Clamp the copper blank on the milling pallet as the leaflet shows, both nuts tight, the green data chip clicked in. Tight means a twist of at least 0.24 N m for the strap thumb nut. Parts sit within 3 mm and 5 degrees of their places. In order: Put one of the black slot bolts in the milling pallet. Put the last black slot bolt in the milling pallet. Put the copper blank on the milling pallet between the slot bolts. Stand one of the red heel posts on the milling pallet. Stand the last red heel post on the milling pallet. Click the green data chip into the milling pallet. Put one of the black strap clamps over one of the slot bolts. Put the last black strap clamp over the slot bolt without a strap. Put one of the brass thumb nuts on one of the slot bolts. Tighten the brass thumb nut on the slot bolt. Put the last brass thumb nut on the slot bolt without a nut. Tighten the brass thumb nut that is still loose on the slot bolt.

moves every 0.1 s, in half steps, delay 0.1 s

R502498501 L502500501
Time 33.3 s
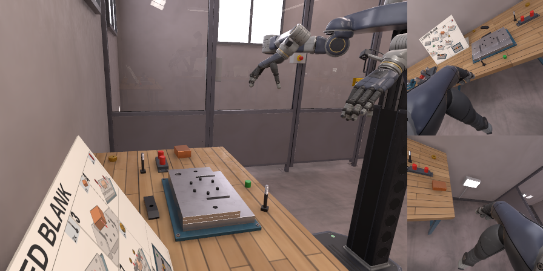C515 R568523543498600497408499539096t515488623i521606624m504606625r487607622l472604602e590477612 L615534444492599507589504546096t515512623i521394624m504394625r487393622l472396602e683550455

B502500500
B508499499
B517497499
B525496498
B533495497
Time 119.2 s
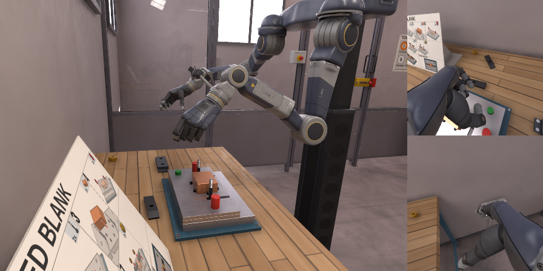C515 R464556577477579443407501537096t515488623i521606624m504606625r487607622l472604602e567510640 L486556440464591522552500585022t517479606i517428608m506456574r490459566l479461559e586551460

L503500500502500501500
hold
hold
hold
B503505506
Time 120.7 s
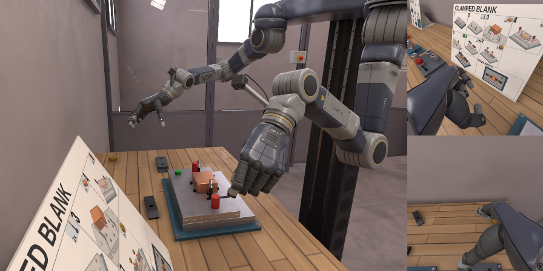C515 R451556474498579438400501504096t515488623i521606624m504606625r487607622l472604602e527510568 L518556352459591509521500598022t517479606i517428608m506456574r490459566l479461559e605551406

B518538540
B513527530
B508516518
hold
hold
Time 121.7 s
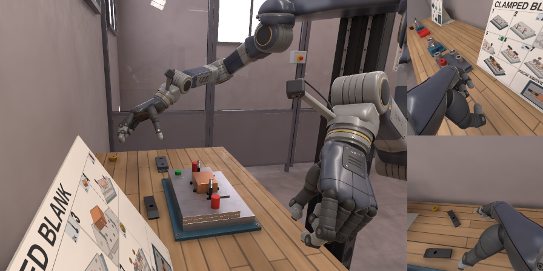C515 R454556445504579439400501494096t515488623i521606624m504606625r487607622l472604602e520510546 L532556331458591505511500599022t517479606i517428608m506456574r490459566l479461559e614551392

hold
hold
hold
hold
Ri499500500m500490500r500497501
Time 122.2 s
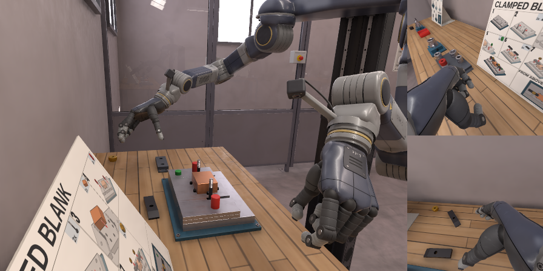C515 R454556446504579438400501494096t515488623i521606624m504606625r487607622l472604602e520510546 L532556331458591505511500599022t517479606i517428608m506456574r490459566l479461559e614551392

Ri497500500m500466493r500476499l501488505
Ri495500500m501445471r501442481l504457504
Ri495500500m502451457r502440455l507437480
Rm502474462r503463450l506450456
Rr501489468l502478458
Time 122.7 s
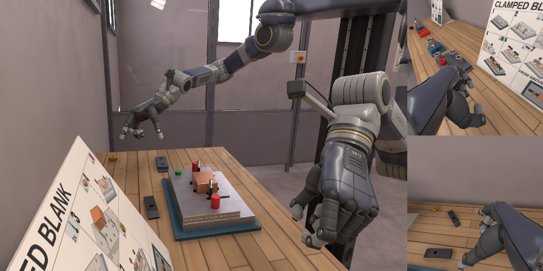C515 R454556446504579438400501494072t515488623i515605624m506545585r489540581l478540585e520510546 L532556331458591505511500599022t517479606i517428608m506456574r490459566l479461559e614551392

Rm500498493r501499489l500498477
Rm500499495l500501492
Rm500500496r500501495l501501497
Rr500501496l501501498
hold
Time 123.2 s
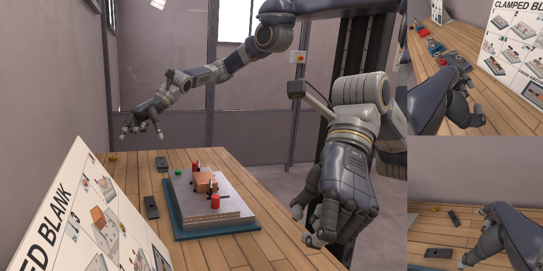C515 R454556446504579438400501494072t515488623i515605624m506543575r490540568l479538561e520510546 L532556331458591505511500599022t517479606i517428608m506456574r490459566l479461559e614551392

R501498496500502500500t500505502i500489502
R492494484500506500500t500512502i500483502
R484490468500512500500t500511501i500484501
R474488451499520502500t500512500i500489500
R465492437499526502500t500510500i500489500e464550427
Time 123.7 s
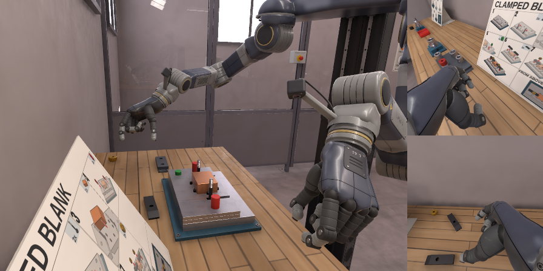C515 R451555441500579438400501501052t515499625i515588626m506544575r490540567l479539560e518514542 L532556331458591505511500599022t517479606i517428608m506456574r490459566l479461559e614551392

R460504429499530502500t500511500i500495500e458544412
R460520429499532502500t500511500i500496500e463544406
R466542438497534500500t500502500i500496500r500500499e478546405
R472562447497534500500t500513499i501482498m500500497r500500497l500500498e490544408
R477576453499534502500t500502500i500498500m500500499r500500499l500500499e496538410
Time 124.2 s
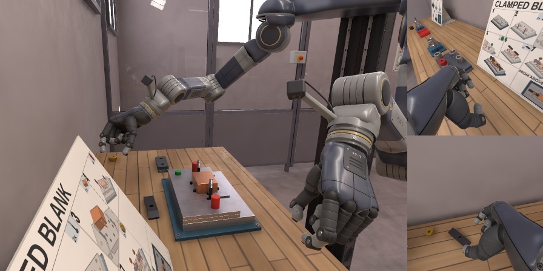C515 R439563422481578440405501532031t515513625i515575625m506544574r490540566l479539559e509528515 L532556331458591505511500599022t517479606i517428608m506456574r490459566l479461559e614551392

R481580459500534503500t500503500r500500501e497528413
R483574463498530503500t500498500m500500502l500500501e498518419
R485566469498526503500m500500501e496510428
R489552477499520502500
R493534485500514500500
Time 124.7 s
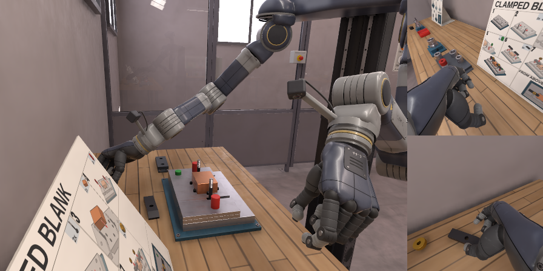C515 R433581413466577446416500554029t515516624i515577626m506544574r490540566l479539559e508533498 L532556331458591505511500599022t517479606i517428608m506456574r490459566l479461559e614551392

R498516493
hold
hold
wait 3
R500498500
R499498502
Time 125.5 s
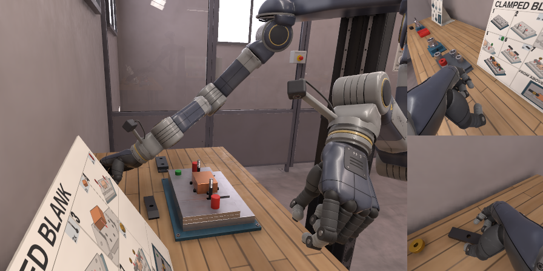C515 R432584411463577447418500558030t515516624i515578626m506544574r490540566l479539560e508533492 L532556331458591505511500599022t517479606i517428608m506456574r490459566l479461559e614551392

hold
hold
R502500501
R497512498500502500500
R492526491
R489532487500502503500
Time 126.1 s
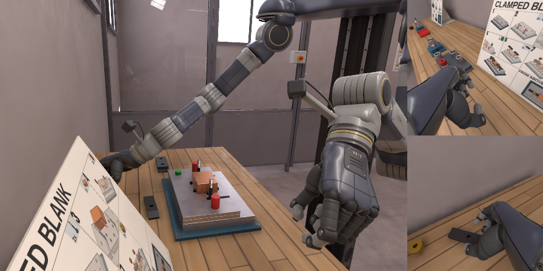C515 R431587411463577448419501558030t515516624i515578626m506544574r490540566l479539560e508533489 L532556331458591505511500599022t517479606i517428608m506456574r490459566l479461559e614551392

R488532486
R492526487
R496516492
R500508497
hold
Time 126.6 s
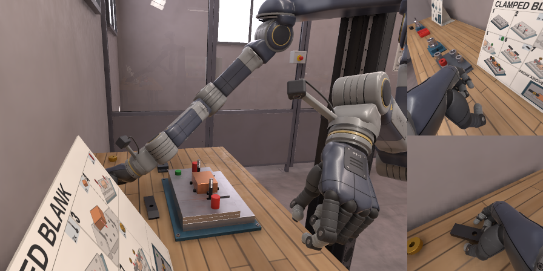C515 R428594408462577448419499559030t515516624i515578626m506544574r490540566l479539560e507532483 L532556331458591505511500599022t517479606i517428608m506456574r490459566l479461559e614551392

hold
hold
Rt500506500i500495500
hold
Ri500494500
Rt500504500i500494500
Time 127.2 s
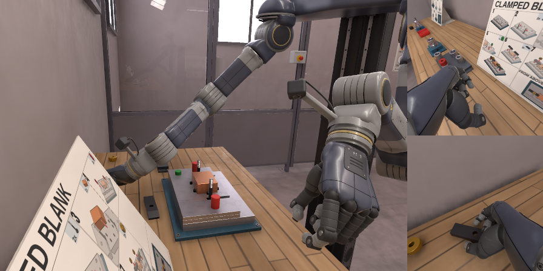C515 R428594408462577448419499559023t515521625i515573626m506544574r490540566l479539560e507532483 L532556331458591505511500599022t517479606i517428608m506456574r490459566l479461559e614551392

Rt500504500i500494500
Rt500504500i500494500
Rt500504500i500494500
Rt500505500i500494500
Rt500501499i500497499
Rt501513496i502486495m500500499r500500498l500500499
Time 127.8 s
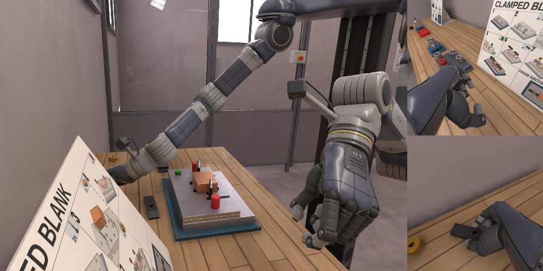C515 R428594408462577448419499559013t515526624i515565625m506544574r490540566l479539559e507532483 L532556331458591505511500599022t517479606i517428608m506456574r490459566l479461559e614551392

Rt502526491i504474489m500500497r500500497l500500497
Rt503535486i506467484l501500497
Rm500500497r500500497
Rm500500497r500500497l501501498
Rm500500497l501500498
Rm500500497r500500497l500500498
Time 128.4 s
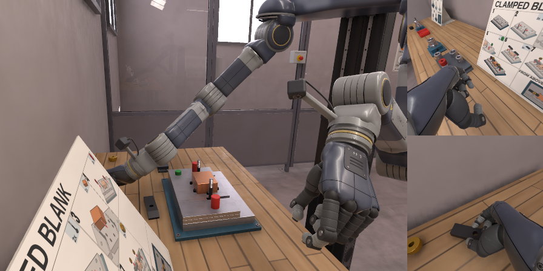C515 R428594408462577448419500559011t515528624i516564625m506544569r491540561l479540555e507532483 L532556331458591505511500599022t517479606i517428608m506456574r490459566l479461559e614551392

Rm500500497l500500498
Rm500500497r500500497l500500498
hold
Rm500500497r499501498l500501498
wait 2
R506480502500498500500t504533487m500501499r500501499l500501499
R516460502500494500500e494496525
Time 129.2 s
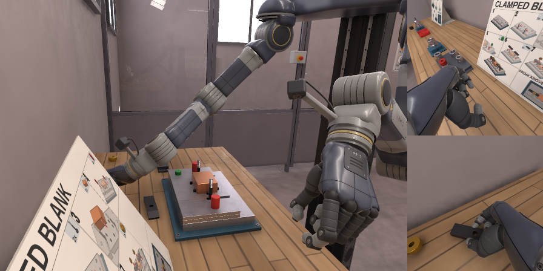C515 R429594408462577448419500559011t515528624i516564625m507544564r490541557l479541552e507532483 L532556331458591505511500599022t517479606i517428608m506456574r490459566l479461559e614551392

R534444500500488500500e498502546
R553434502500480500500r500502499e507510558
R565428503500476500500e514510562
R569422501499474502500e515504558
R572424500500472500500e513502554
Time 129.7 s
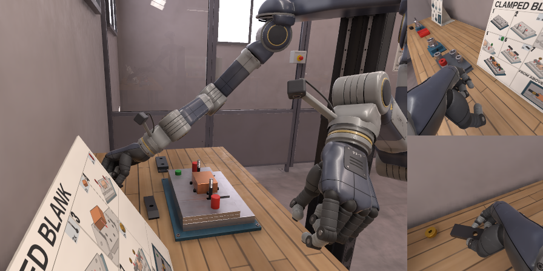C515 R441577408471577443411500545012t514527624i516564625m507545563r490543556l478541551e509534496 L532556331458591505511500599022t517479606i517428608m506456574r490459566l479461559e614551392

R574428500500470500500t506533486e509500549
R580436499500470500500e510498544
R587442500498470499500e512496541
R594456500498470499500e514498538
R600468499500470500500e516500536
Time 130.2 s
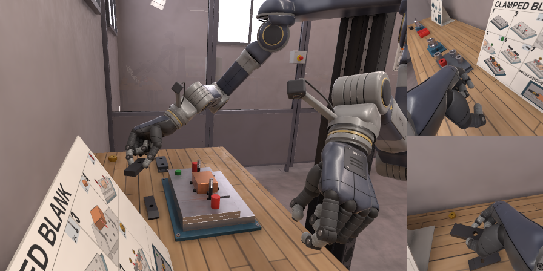C515 R466559407489576436401500517012t515528624i516564625m507545563r490543556l478541551e514534512 L532556331458591505511500599022t517479606i517428608m506456574r490459566l479461559e614551392

R603482499500470500500e519502531
R603494499500472500500e520502530
R604502497498472499500e519500529
R601508497498472499500e515498526
R590514499500476500500e512498521
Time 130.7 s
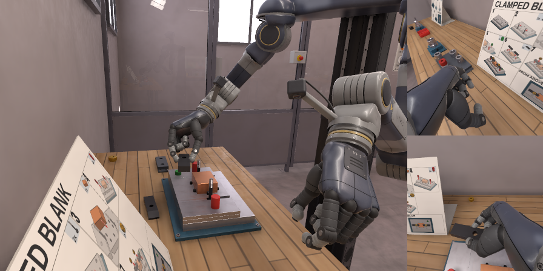C515 R491558407504576435400500493012t516528624i516564625m507545563r490543556l478541551e518534519 L532556331458591505511500599022t517479606i517428608m506456574r490459566l479461559e614551392

R574518500500478500500
R553520499500484500500
R532520501500492500500
R516512502
R506502502498498499500
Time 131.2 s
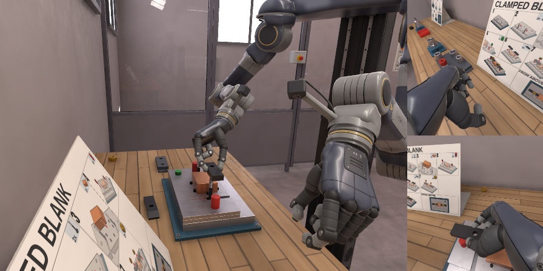C515 R506563407513576436402499479012t516528624i516564625m507545563r490543556l478541551e522535523 L532556331458591505511500599022t517479606i517428608m506456574r490459566l479461559e614551392

hold
hold
R500502503
R500508503
R500512503
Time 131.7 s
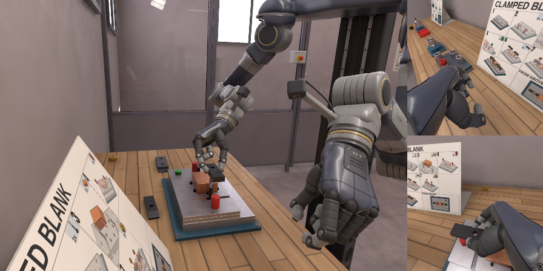C515 R506564407514576436402500479012t516528624i516564625m507545563r490543556l478541551e522534523 L532556331458591505511500599022t517479606i517428608m506456574r490459566l479461559e614551392

R500510503
R500510503
R500510503
R502508501
R502508501
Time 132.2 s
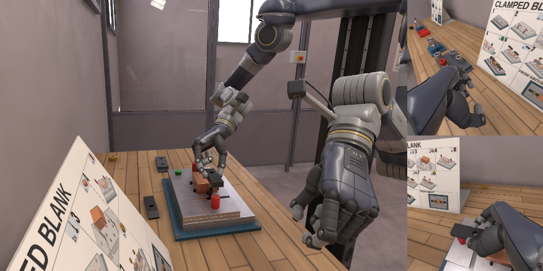C515 R506568407514576436402499479012t516528624i516564625m507545563r490543556l478541551e523535524 L532556331458591505511500599022t517479606i517428608m506456574r490459566l479461559e614551392

R502508501
R503506502
R503502502
hold
R502498501
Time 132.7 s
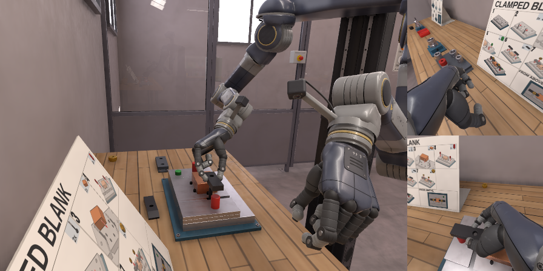C515 R506570407514576436402500479012t516528624i516564625m507545563r490543556l478541551e524535524 L532556331458591505511500599022t517479606i517428608m506456574r490459566l479461559e614551392

hold
R502498501
R502502501
R502508501
R502512501
R502512501500502500500
R502510501
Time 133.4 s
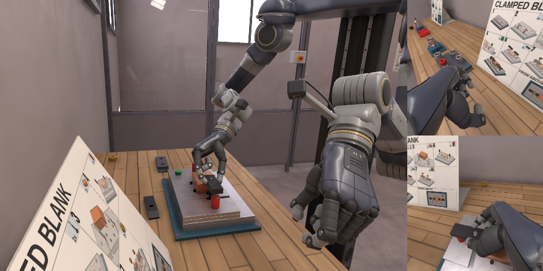C515 R506572407513576436402500479012t516528624i516564625m507545563r490543556l478541551e524535524 L532556331458591505511500599022t517479606i517428608m506456574r490459566l479461559e614551392

R503510502
R503510502
R502508501
hold
R500502503
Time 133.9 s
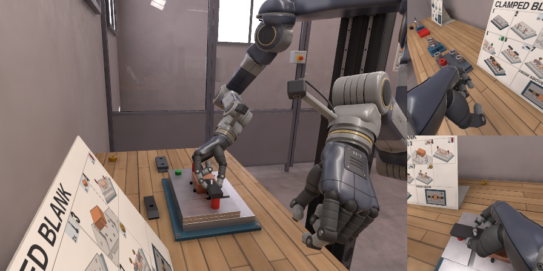C515 R506575407513576436402500479012t516528624i516564625m507545563r490543556l478541551e526536524 L532556331458591505511500599022t517479606i517428608m506456574r490459566l479461559e614551392

hold
hold
R502498501
hold
hold
hold
R502498501
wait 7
Rt503527490i504473489
R502500501t501511497i501489497
R502502501t500499500i500501500
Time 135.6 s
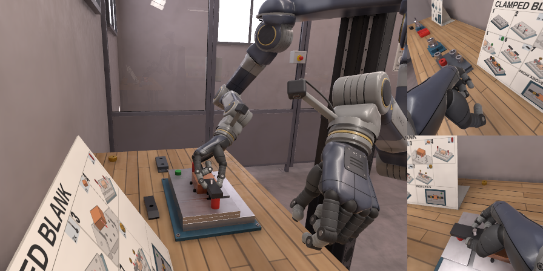C515 R506575407513576436402500479012t516528624i517564625m507545563r490543556l478541551e526536524 L532556331458591505511500599022t517479606i517428608m506456574r490459566l479461559e614551392

Rt500498500i499502500
R502502501t500497500i500503500
Rt500496500i500503500
Rt499492500i500508500m500499505r500499502l501498502
Rt499494500m500500506r500498506l500498505
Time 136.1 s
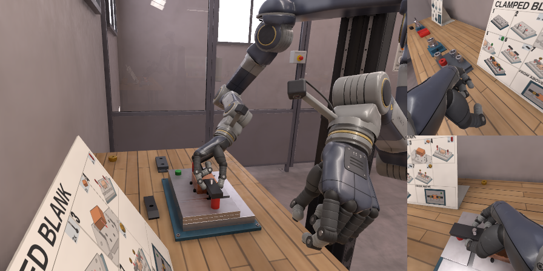C515 R506575407513576436402500479019t516523624i516569625m507545563r490543556l478541551e526536524 L532556331458591505511500599022t517479606i517428608m506456574r490459566l479461559e614551392

Ri499505500m500500506r500499504l500499504
Rm500500506r500497504l500499503
Rr500498504l500500502
Rm500499504
Rl501500502
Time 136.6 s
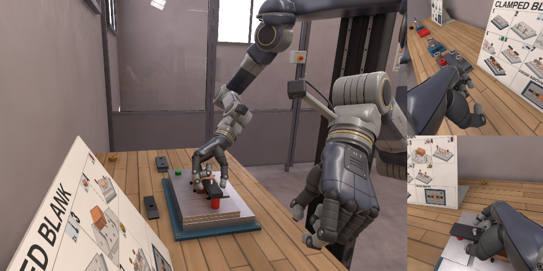C515 R506575407513576436402500479026t515518624i515575626m507544573r490539563l478539556e526536524 L532556331458591505511500599022t517479606i517428608m506456574r490459566l479461559e614551392

Rr500500502l501499502
Rr500501501l500500502
R502496501t500498501i500503500r500501501l500500502
R502482501
R499464502
R477454508504498501500
